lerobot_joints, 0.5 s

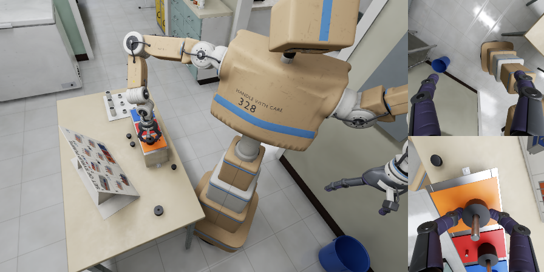R joints 30 86 -80 112 -43 -21 163, 170 -481 160, 0 0 -100, 56 -83 0, 38, tips 0 -27 146, 0 27 146. L joints -9 146 26 126 -54 46 -110, 287 332 546, 0 0 -100, 0 -100 0, 126, tips 0 74 146, 0 -74 147. Torso joints 694. Base. Camera 719 -4 1093, -60 -20 -78, -43 90 10
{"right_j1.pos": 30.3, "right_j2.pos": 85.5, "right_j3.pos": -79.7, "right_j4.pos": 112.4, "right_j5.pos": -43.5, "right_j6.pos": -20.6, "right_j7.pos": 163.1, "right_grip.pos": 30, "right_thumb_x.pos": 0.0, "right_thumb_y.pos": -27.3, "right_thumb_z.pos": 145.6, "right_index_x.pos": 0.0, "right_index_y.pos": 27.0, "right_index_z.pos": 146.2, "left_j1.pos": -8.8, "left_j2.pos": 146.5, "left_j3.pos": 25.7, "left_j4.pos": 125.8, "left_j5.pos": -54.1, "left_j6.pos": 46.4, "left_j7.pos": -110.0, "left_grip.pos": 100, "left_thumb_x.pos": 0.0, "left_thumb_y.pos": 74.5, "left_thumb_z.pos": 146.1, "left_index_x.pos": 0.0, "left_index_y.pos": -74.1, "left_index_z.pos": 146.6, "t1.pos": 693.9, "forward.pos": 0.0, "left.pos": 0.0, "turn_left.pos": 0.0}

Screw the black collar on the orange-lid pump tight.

{"right_j1.pos": 29.9, "right_j2.pos": 85.8, "right_j3.pos": -79.5, "right_j4.pos": 112.6, "right_j5.pos": -43.3, "right_j6.pos": -20.8, "right_j7.pos": 130.0, "right_grip.pos": 42, "right_thumb_x.pos": 0.0, "right_thumb_y.pos": -37.3, "right_thumb_z.pos": 146.0, "right_index_x.pos": 0.0, "right_index_y.pos": 36.6, "right_index_z.pos": 146.4, "left_j1.pos": -8.8, "left_j2.pos": 146.4, "left_j3.pos": 25.7, "left_j4.pos": 125.9, "left_j5.pos": -54.1, "left_j6.pos": 46.4, "left_j7.pos": -110.0, "left_grip.pos": 100, "left_thumb_x.pos": 0.0, "left_thumb_y.pos": 74.5, "left_thumb_z.pos": 146.0, "left_index_x.pos": 0.0, "left_index_y.pos": -74.1, "left_index_z.pos": 146.5, "t1.pos": 693.9, "forward.pos": 0.0, "left.pos": 0.2, "turn_left.pos": 0.0}
